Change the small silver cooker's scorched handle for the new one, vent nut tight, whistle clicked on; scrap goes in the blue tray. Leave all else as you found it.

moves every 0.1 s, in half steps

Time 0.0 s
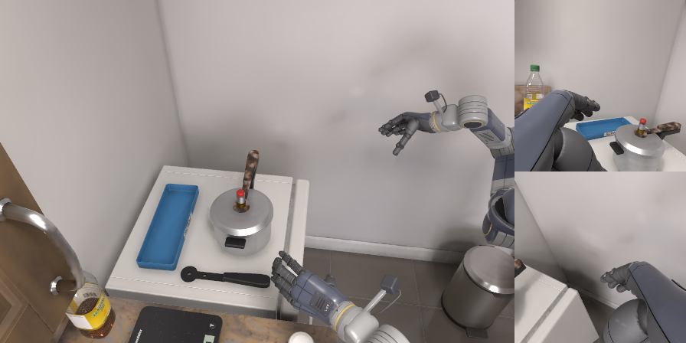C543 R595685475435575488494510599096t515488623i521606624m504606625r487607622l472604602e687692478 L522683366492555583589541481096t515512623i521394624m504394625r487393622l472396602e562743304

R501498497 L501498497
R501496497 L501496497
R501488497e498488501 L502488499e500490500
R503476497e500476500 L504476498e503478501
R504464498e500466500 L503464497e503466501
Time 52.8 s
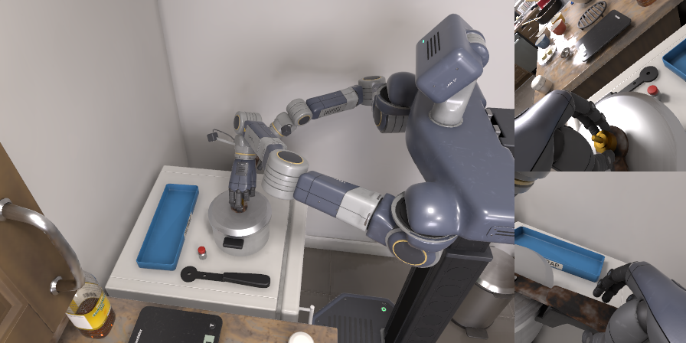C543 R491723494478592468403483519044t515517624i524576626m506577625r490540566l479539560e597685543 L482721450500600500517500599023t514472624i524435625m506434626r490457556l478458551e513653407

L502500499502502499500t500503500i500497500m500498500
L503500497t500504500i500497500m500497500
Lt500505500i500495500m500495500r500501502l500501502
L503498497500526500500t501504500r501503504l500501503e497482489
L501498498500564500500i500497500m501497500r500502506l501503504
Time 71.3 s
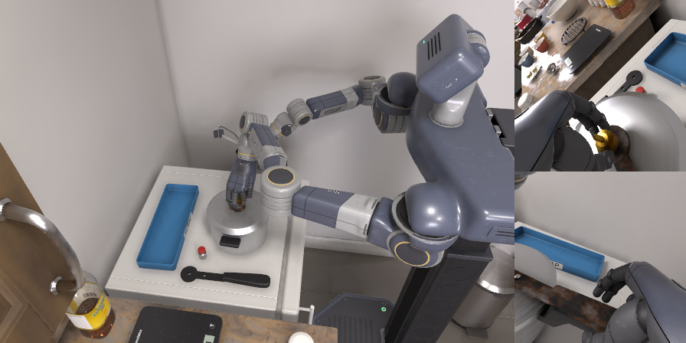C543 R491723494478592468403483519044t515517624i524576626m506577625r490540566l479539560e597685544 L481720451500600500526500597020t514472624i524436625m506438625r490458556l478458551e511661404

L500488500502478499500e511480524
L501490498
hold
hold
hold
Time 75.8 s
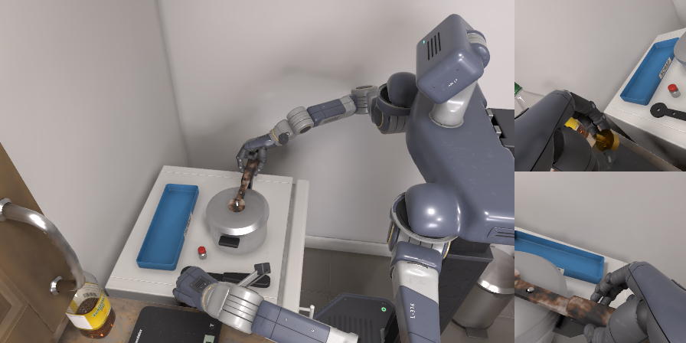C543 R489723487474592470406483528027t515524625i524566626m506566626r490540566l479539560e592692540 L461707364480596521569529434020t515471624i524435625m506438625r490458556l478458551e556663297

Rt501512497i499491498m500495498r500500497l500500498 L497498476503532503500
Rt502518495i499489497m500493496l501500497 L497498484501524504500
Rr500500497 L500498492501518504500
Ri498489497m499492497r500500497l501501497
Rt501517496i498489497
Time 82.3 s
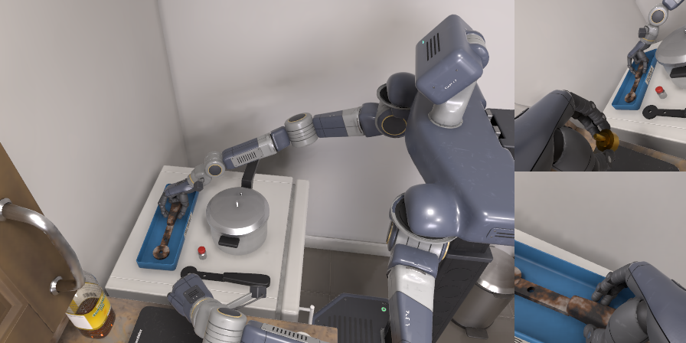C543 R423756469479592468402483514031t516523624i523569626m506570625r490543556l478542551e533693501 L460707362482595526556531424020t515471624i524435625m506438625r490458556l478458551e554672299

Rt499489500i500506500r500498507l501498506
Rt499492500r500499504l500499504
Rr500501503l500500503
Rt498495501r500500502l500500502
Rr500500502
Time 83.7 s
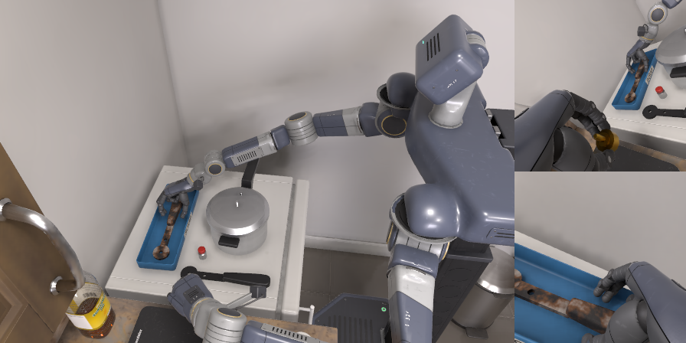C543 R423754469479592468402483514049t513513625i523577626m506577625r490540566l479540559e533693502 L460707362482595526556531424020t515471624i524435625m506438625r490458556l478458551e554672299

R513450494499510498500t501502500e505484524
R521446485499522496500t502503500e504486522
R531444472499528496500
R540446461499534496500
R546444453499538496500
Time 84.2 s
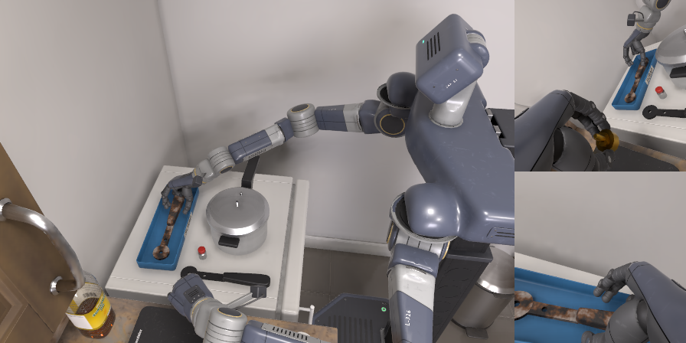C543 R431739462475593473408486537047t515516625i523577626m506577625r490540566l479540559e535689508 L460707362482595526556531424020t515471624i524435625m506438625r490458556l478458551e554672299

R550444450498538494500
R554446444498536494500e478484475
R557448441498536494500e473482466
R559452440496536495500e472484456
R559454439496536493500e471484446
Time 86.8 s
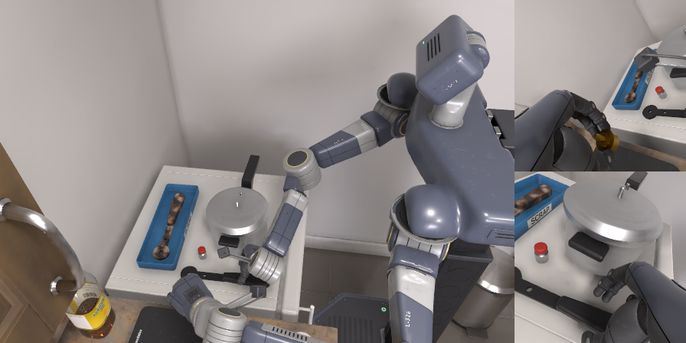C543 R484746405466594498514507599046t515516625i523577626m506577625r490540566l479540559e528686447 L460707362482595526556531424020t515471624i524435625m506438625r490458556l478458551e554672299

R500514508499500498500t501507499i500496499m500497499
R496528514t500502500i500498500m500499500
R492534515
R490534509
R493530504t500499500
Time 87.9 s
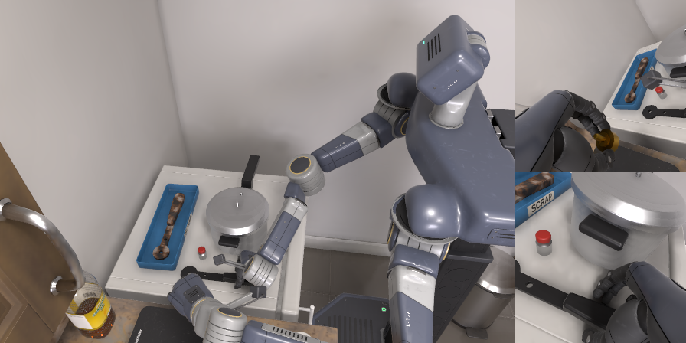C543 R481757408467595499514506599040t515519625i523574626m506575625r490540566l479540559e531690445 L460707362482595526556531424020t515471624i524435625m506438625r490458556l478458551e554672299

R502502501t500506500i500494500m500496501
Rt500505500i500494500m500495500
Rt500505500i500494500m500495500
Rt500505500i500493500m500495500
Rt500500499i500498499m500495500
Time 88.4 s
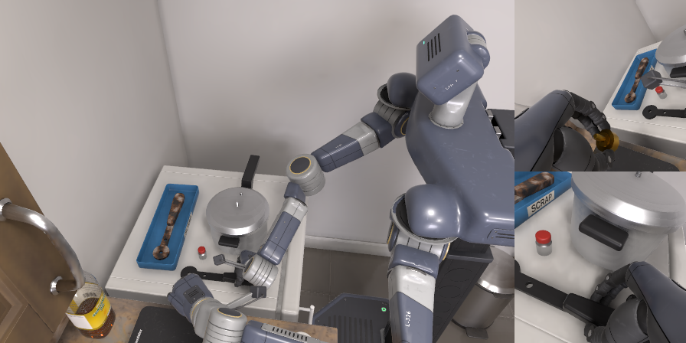C543 R481757408467594499514506599027t515525625i524566626m507568625r490540566l479540559e531690445 L460707362482595526556531424020t515471624i524435625m506438625r490458556l478458551e554672299

Rt500506499i500495499m499499500
Rt501518495i499491497m499495498r500500498l500500499
Rt503528491i498486496m499491496r500500497l500500497
Rt503531489i497484494m499488495r500500497
Rr500500497l501500498
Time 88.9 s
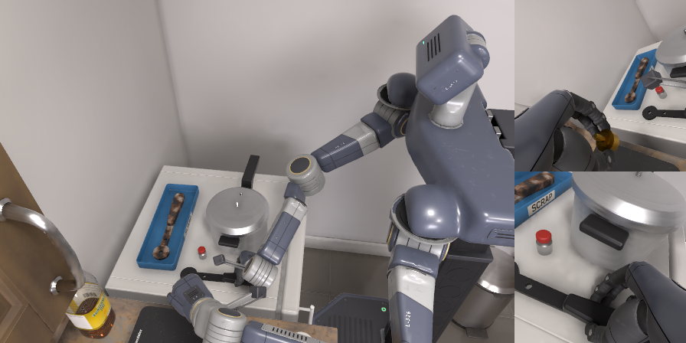C543 R481757407467594498514506599024t515527624i524565626m506566624r490540563l479540557e531690445 L460707362482595526556531424020t515471624i524435625m506438625r490458556l478458551e554672299

Rr500500497l501501498
Ri498484495l501501498
Rr500500497l500500498
Rl500500498
Rr500501497l500500498
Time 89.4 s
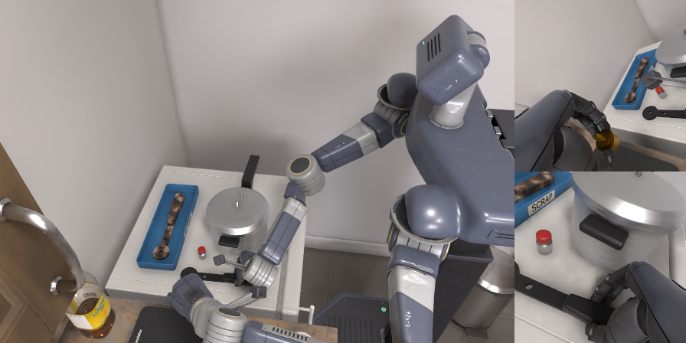C543 R481757407467594498514507599024t514527624i524565626m506566624r490540559l479540553e531690445 L460707362482595526556531424020t515471624i524435625m506438625r490458556l478458551e554672299

hold
Rl500501498
hold
Rr499501499
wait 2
R508476498r500502499
R513448496
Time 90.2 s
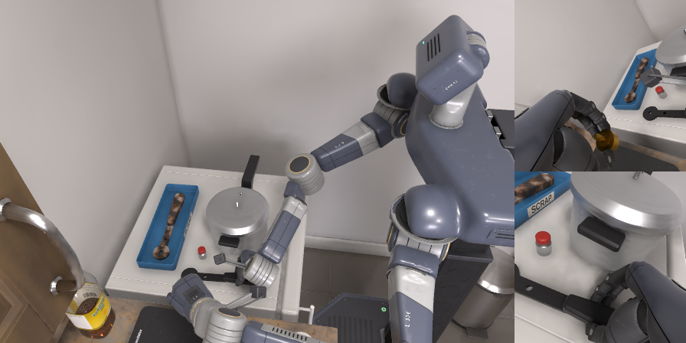C543 R482754407467595498514507599024t514527624i524565626m506567625r490543556l478541551e530690446 L460707362482595526556531424020t515471624i524435625m506438625r490458556l478458551e554672299

R517424495498492501500e478470523
R520416496498482501500t504526491i498485495m500490496e474466533
R513424502500472500500t504529490i498483495m500488496e478472538
R507438510500466500500e480476544
R503446518500464500500i497483494
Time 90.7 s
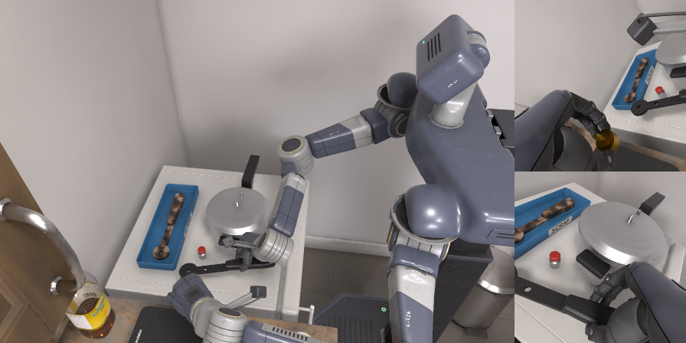C543 R485736406468594491494507600024t514527624i524564626m506567625r490543556l478541551e524682456 L460707362482595526556531424020t515471624i524435625m506438625r490458556l478458551e554672299

R502448522500464500500
R502450527500466500500
R503452530500466500500
R505456536500464500500e492474569
R504460543500464500500e496472576 L504498507
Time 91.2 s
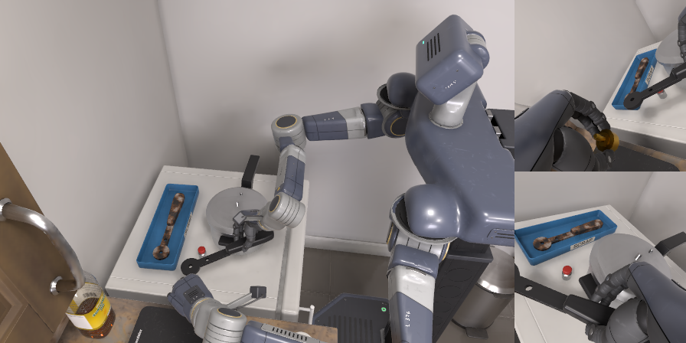C543 R485722415474594480457507590024t514527624i523565626m506566625r490543556l478541551e521676474 L460707362482595526556531424020t515471624i524435625m506438625r490458556l478458551e554672299

R504462549500464500500 L505500530498494501500
R504464555500464500500 L508502556498486501500
R504468561500464500500 L510502583500482500500e480458502
R505472565500466500500 L513502598500482500500e461432510
R506480567500470500500e534484592 L514504594498484501500e449422519
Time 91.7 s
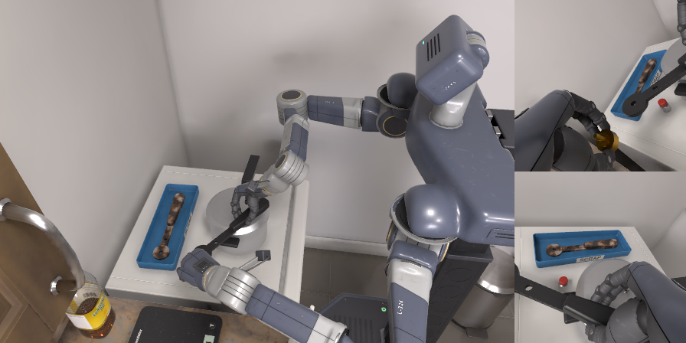C543 R486714429482594473431507572024t514527624i523565626m506566625r490543556l478541551e525671499 L462708378479595523565531431020t515471624i524435625m506438625r490458556l478458551e549662300

R504484563501472502500e540488586 L511504584500486500500e448416528
R506486561500474500500e545494580 L510502576502488499500e444422538
R506490563500476500500e553498580 L512502574502490499500e446472537
R506492567498478501500e561498580 L512502574500490500500e451530525
R505494574500478500500e574502580 L510502576501488502500e451562531
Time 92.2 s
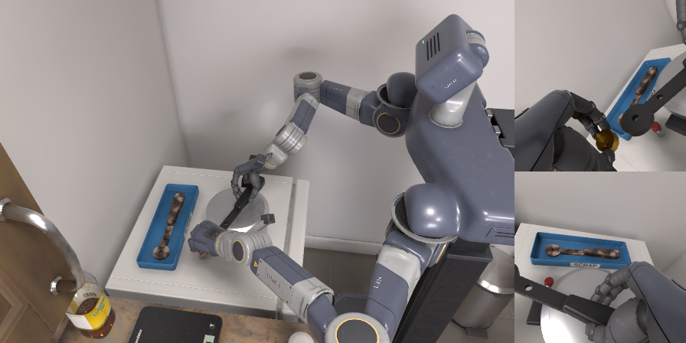C543 R487712448489594469414507551024t514527624i523565626m506566625r490543556l478541551e539669523 L464710402477595520573530438020t515471624i524435625m506438625r490458556l478458551e535651308

R506496588500474500500e592504583 L510504589501484502500e437572546
R507502600500472500500e608506580 L511504599501482502500e426568566
R509508608500474500500e612510569 L511504599500482500500e430552579
R509510606500478500500e607510551 L509502587500484500500e438536579
R508512596500482500500e594510534 L508502562501486502500e453522566
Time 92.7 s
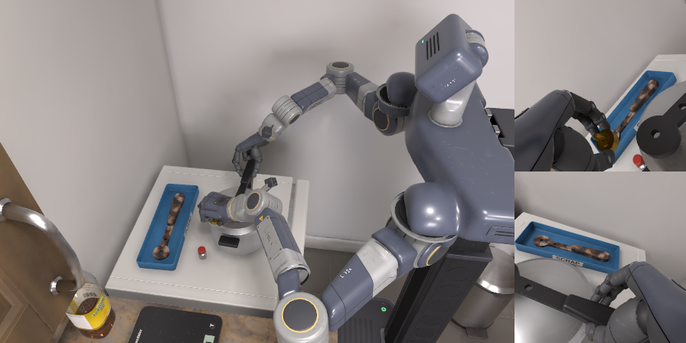C543 R489714476497594467405507530024t514527624i523565626m506567625r490543556l478541551e567671542 L466711427474595516581530450020t515471624i524435625m506438625r490458556l478458551e517667326

R507512579501486502500e573510522 L507500538501488502500e472514546
R507508558501490502500e552508512 L505498515
R505506536500494500500e529504506
R503502516
L501500496
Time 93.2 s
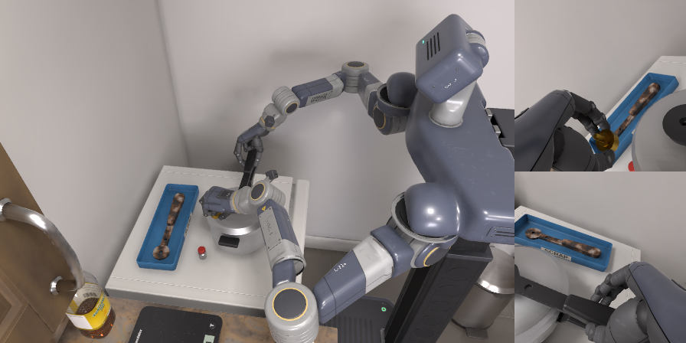C543 R490716488499594466403507523024t514527624i523565626m506567625r490543556l478541551e581673545 L467711431473595515583531454020t515471624i524435625m506438625r490458556l478458551e513668332

R501498498502500499500
hold
Lt503484496i499509498m499505498
hold
L503498497
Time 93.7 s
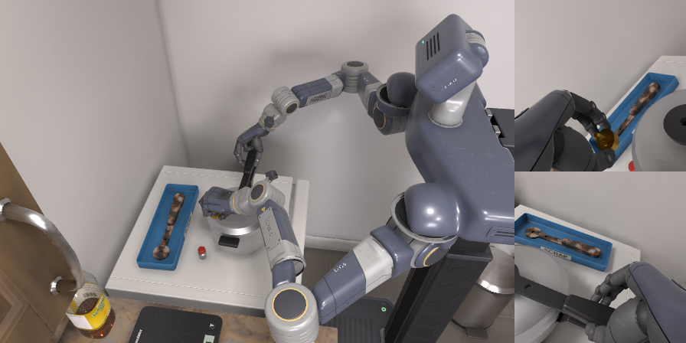C543 R490716488499594467403507523024t514527624i523565626m506567625r490543556l478541551e580672545 L467712431473595515583531454020t516471624i525434626m506438625r490458556l478458551e513668332

hold
hold
R499496498501500502500
R496496499501502502500
R498496499501502502500t505529490m500488495
hold
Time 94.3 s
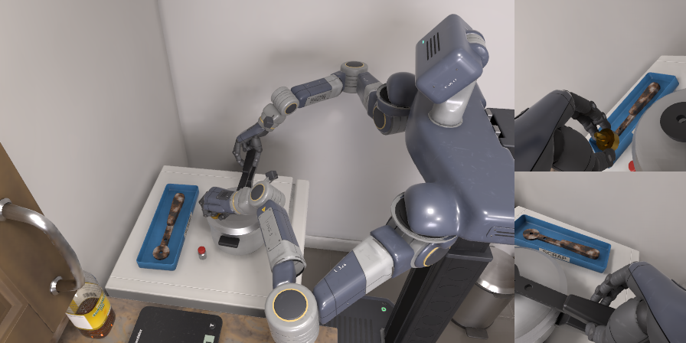C543 R489716488498594467403506524024t514527624i523565626m506567625r490543556l478541551e580672545 L467712430473595515583531454020t516471624i525434626m506438625r490458556l478458551e513668331

hold
hold
R502504501
R502510501 Lt501485496i498511497
R502510501
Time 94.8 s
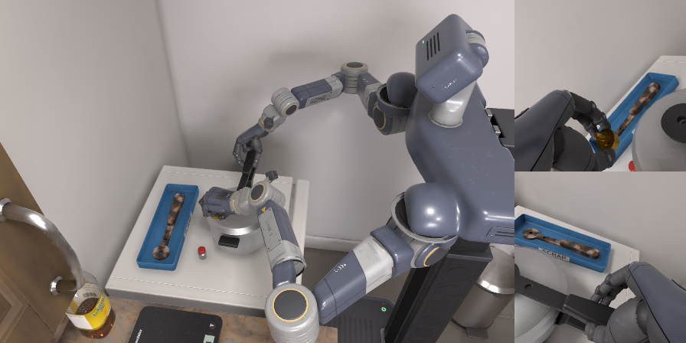C543 R489717488498594467403506524024t515527624i523565626m507566625r490543556l478541551e580673545 L467712430473595515583531454020t516471624i525434626m506438625r490458556l478458551e513668331

R502510501
R502512499
R501514498
R501514498498500501500
R502512499
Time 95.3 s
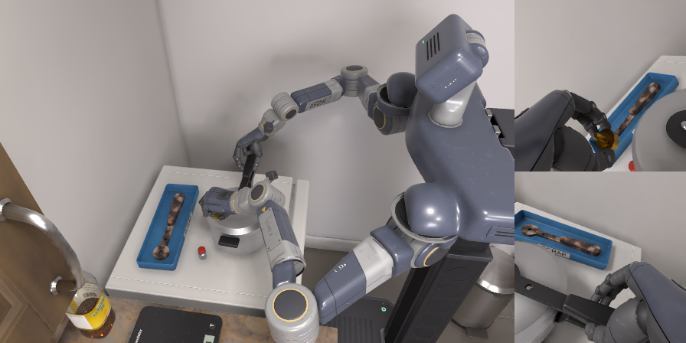C543 R489721488498594467403506524024t515527624i523565626m507566625r490543556l478541551e581676545 L467712430473595515583531454020t515471624i525435626m506438625r490458556l478458551e513668331

R504506499
hold
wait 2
R502498499t502515496i499491498m499494498
R502498499501500502500t501500500i500499500m500499500 L502498499500498500500
R502498499t500499500i500501500m500501500 L504498501499490498500
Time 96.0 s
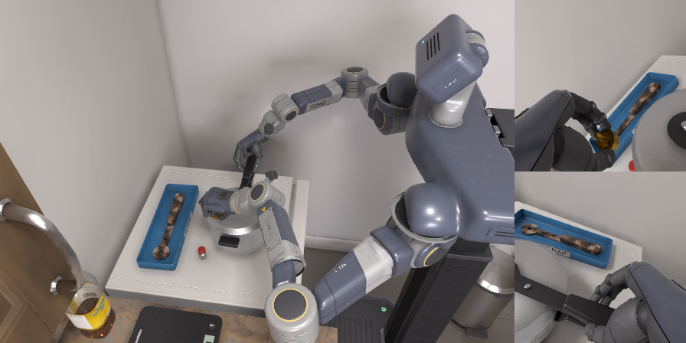C543 R489723489497594466403506524026t515526625i523565626m506567625r490543556l478541551e581677545 L467712430473595515583531454020t515471624i525435626m506438625r490458556l478458551e513669332

Rt500498500i500503500m500503500 L505498503499480496500
Rt500498500i500504500m500504500 L506500507497472497500
R503500503501500502500t500494500i500509500m500508500r500499502l500499501 L507502510497466497500
R508502512502502512500t500493500i500509499m500507500r500496504l500498505 L510502514498464494500e475500562
R513504521503502524500m500504500r500499505 L510500514498464494500e477498563
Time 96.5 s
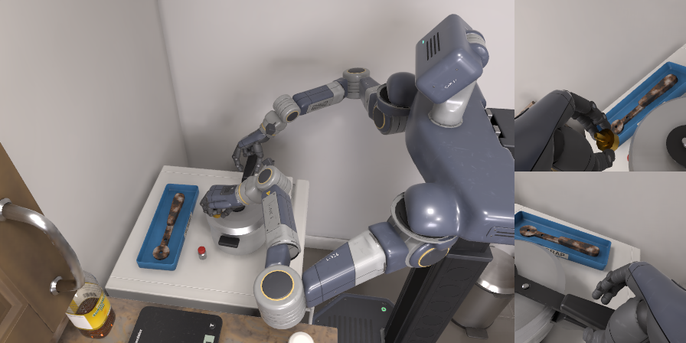C543 R489723489495594467403503524038t515520625i523573626m507574625r490542557l478541552e584679545 L468712432474596507593527475020t515471624i525435626m506438625r490458556l478458551e508670344

R517504522502502529500t500498500i500502499r500499503 L512500513499464496500e481500568
R516502518502502527500r500501504l501500502 L513502515500462494500
R509500510501502516500 L511502516500462494500
Rr500501503l501500502 L510502514498464494500
R499500498r500500502 L510502514501464496500
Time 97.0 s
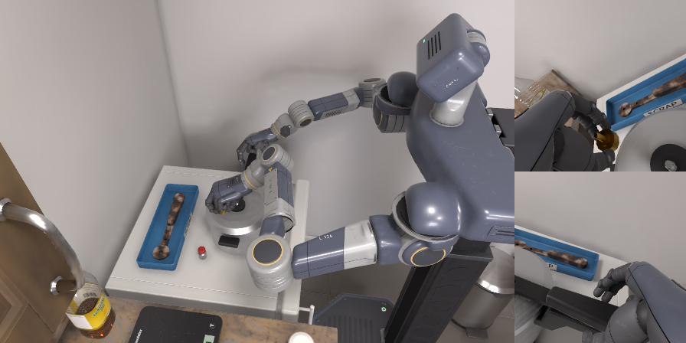C543 R491723495475592469405483526044t515517625i523576625m507576625r490541563l479539557e598687543 L471713436478598498597522509020t515471624i525435626m506438625r490458556l478458551e504671363

Rl500500502 L511502516503464495500e498502563
Rr500499501l500500502 L513502515502464493500
Rr500499501 L513500515501464496500
Rr500499501 L512502513501464496500
L510502514503464495500e508500554
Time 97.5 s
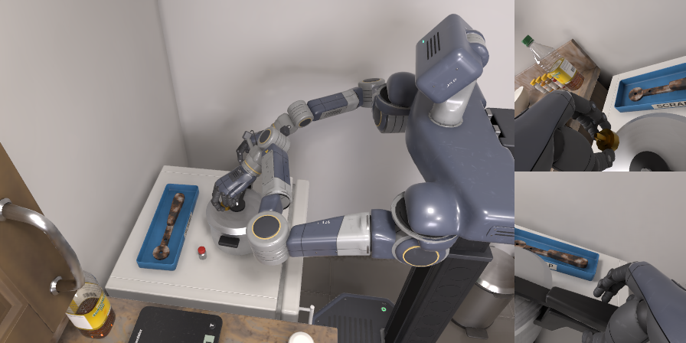C543 R491724495475592469405483526044t515517625i523576625m507576625r490540566l479539560e597687543 L474714441486599492587516546020t515471624i525435626m506438625r490458556l478458551e504673379

L510502514503464495500e507486552
L510502514503464497500e507470550
L512502513505464496500e506458542
L512500513505464496500e509454543
L512500513505464496500e512462547
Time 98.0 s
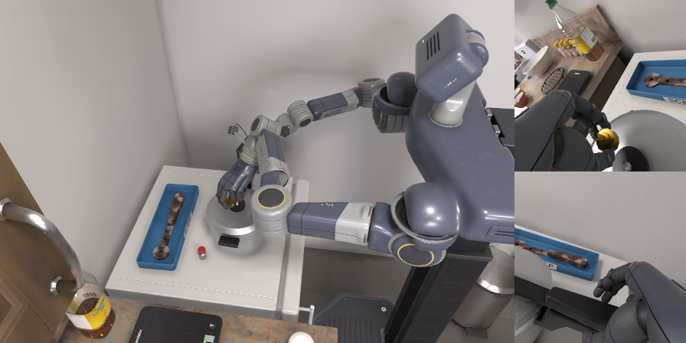C543 R491724495475592469405484526044t515517625i523576625m507576625r490540566l479539560e597687543 L477715446493599492566511574020t515471624i525435626m506438625r490457556l478458551e506665392

L510500514505464496500i497511496m500504498e515468542
L510502512505464496500e514476540
Re498500499 L509502510505464496500e518478539
Re495492504 L511502509506464498500e515480537
L511500509506466498500e519484534
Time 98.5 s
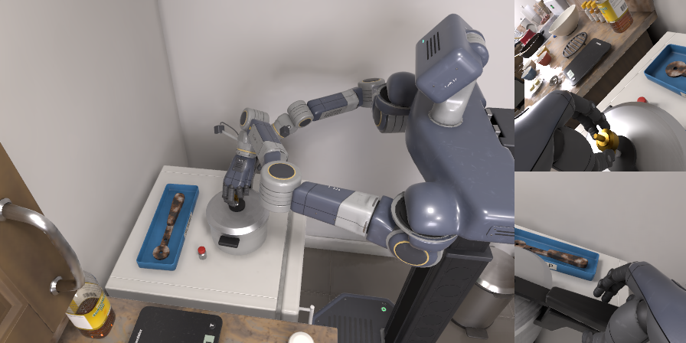C543 R491724495475592469405484526044t515517625i523576625m507576625r490540566l479539560e597686543 L480716450498600496536505593020t515471624i524435625m505438624r490457556l478458551e511658403

L508500506506468498500e517486528
L507500504506470498500e515490529
L504500501504476499500
L504498499502484499500e510496514
L504498499502492499500
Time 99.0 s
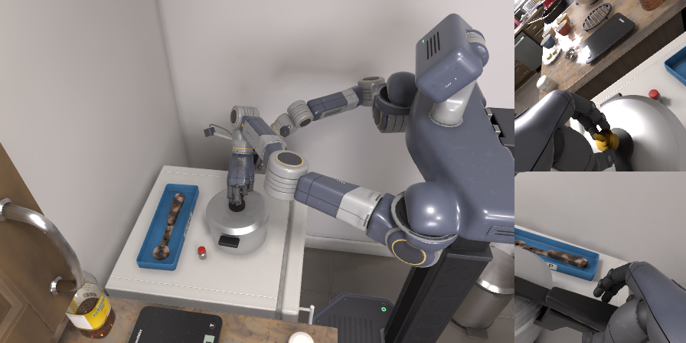C543 R491724495475592469405484526044t515517625i523576625m507576625r490540566l479539560e597686543 L481717452500600499512501599020t515471624i524435625m505438624r490457556l478458551e514655409

hold
hold
hold
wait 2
L502500493
hold
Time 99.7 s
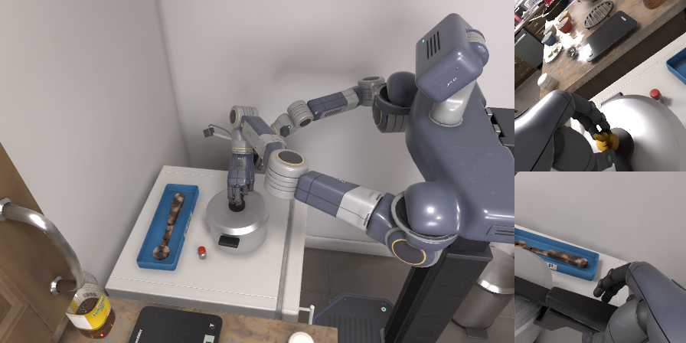C543 R491724495475592469405484526044t515517625i523576625m507576625r490540566l479539560e597686543 L481717451500600500511500599020t515471624i524435625m505438624r490457556l478458551e514655409

hold
hold
L503506497
L505514496
L505516496
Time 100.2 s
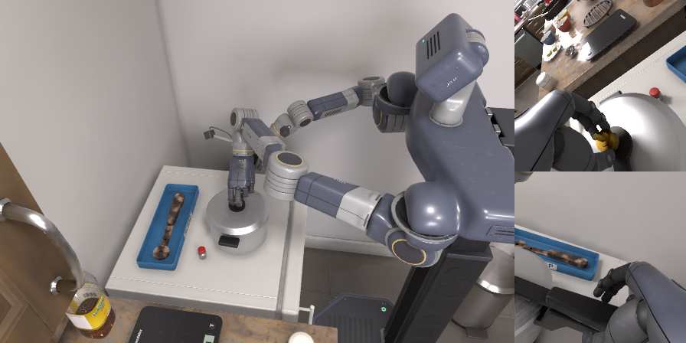C543 R491724495475592469405484526044t515517625i523576625m507576625r490540566l479539560e597686543 L481719451500600500511500599020t515471624i524435625m505438624r490457556l478458551e514656409

L503512495
Lt501484495m500503499
hold
hold
L501500496501542502500
L501500496501584502500e473468443
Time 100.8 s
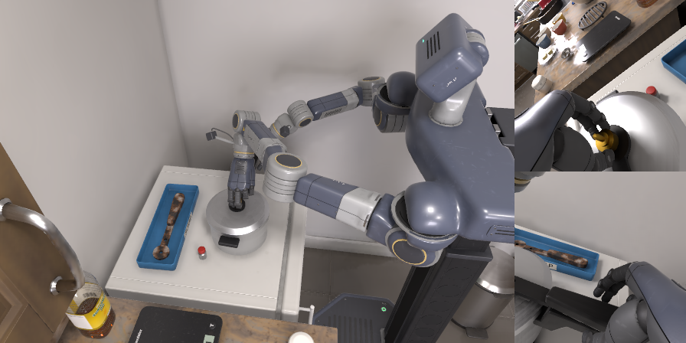C543 R491724495475592469405484526044t515517625i523576625m507576625r490540566l479539560e597686543 L481720451500600500524500597020t514471624i524435625m505437625r490457556l478458551e512655406

L500498494502598499500
L498498494500598500500e477458432
L499500496500598500500
L499500496500598500500e483468424
L499498496500598500500
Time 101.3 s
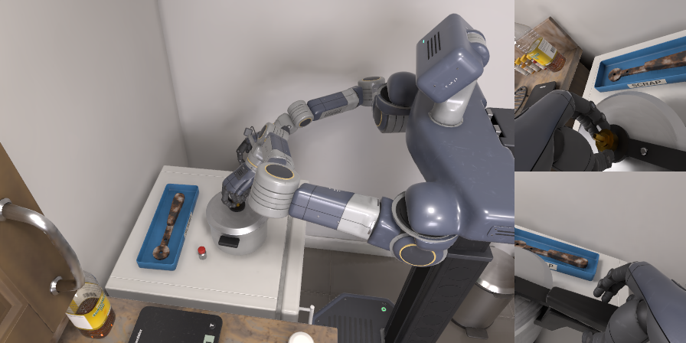C543 R491723494475592469405483526044t515517625i523576625m507576625r490540566l479539560e597686543 L481720451500600500593500537020t514471624i524435625m505437625r490457556l478458551e506645386

L497498497500598500500e491482413
L498500499500598500500e496486411
L498500499502596499500
L499500498502588499500e502504422
L500500500502580499500e506496442
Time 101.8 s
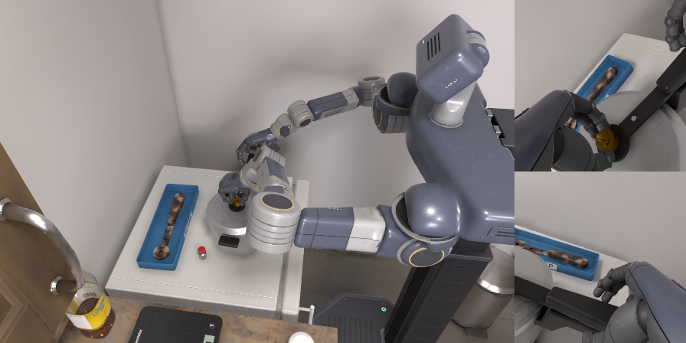C543 R491723494475592469405483526044t515517625i523576625m507576625r490540566l479539560e597686543 L480720450500600500586500449020t514471624i524435625m505438625r490457556l478458551e505642362

L500500500500574500500e506500457
L500498500502566499500
L500498500502560499500
L500500500502560501500
L501498502501564502500e494596479
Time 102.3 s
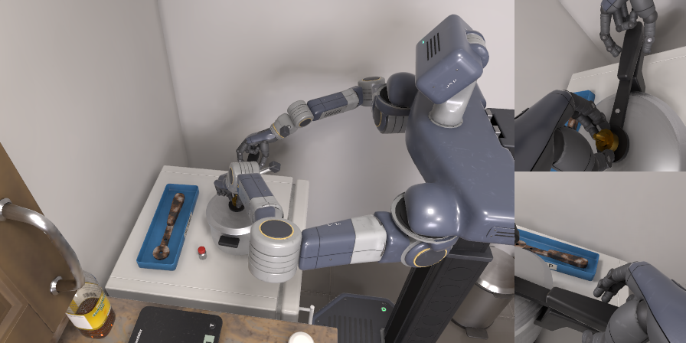C543 R491723494475592469405484526044t515517625i523576625m507576625r490540566l479539560e597686543 L480720451500600500539500408020t514471624i524435625m505437625r490457556l478458551e505650352

L501498502501568502500e495618497
L501498502500572500500e499616523
L501500502498582501500
L502500501498592501500
L502500501500598500500
